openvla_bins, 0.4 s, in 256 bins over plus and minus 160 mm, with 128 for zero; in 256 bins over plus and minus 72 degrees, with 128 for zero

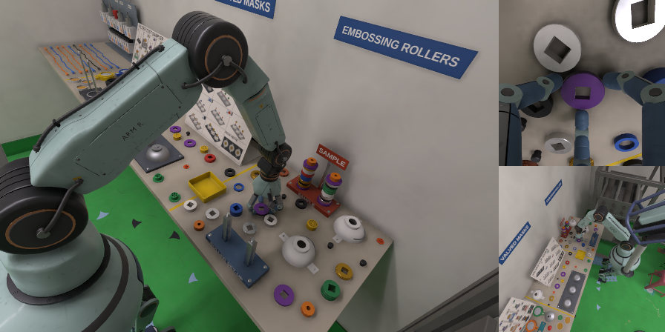R 45 144 861, -10 75 65, -90 -35 26, 53, tips 0 -33 147, 31 17 147, -30 17 147. Base. Camera 678, 11 -76 -65

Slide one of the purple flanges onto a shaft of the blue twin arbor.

128 127 127 128 128 128 51 128 130 128 127 127 128 129 127 128 128 128 128
